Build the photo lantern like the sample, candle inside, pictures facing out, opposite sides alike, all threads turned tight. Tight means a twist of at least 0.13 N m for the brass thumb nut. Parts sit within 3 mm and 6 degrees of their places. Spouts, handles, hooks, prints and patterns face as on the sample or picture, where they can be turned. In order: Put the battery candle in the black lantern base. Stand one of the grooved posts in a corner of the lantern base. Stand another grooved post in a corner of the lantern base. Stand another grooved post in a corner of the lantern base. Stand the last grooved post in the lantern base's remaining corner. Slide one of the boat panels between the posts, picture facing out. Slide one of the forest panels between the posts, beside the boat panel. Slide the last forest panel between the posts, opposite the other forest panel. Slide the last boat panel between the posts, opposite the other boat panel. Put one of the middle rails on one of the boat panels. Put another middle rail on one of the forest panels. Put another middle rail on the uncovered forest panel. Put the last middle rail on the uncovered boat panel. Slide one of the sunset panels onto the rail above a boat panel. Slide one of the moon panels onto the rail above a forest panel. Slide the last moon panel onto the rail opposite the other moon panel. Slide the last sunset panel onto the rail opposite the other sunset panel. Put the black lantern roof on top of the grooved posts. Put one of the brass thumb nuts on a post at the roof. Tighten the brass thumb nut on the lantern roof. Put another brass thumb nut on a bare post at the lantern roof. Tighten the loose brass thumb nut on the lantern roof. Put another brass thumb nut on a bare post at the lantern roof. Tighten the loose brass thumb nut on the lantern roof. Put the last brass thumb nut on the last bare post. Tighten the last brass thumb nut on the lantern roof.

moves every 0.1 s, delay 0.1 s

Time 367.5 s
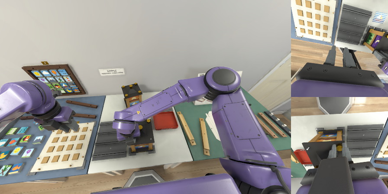C548 R481635292500600500402500480020e559553310 L419605295500600500599500512025e366570233

R500500499500528500500
R500500499500528500500
R500500499500529500500
R500500499500529500500
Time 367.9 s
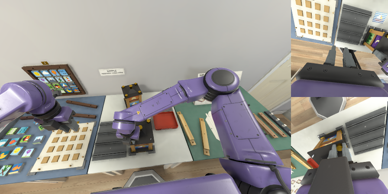C548 R481635292500600500401500512020e559554311 L419605295500600500599500512025e366570233

R500500500500529500500
R500500500500523500500
R501500500500517500500
R501500500500512500500
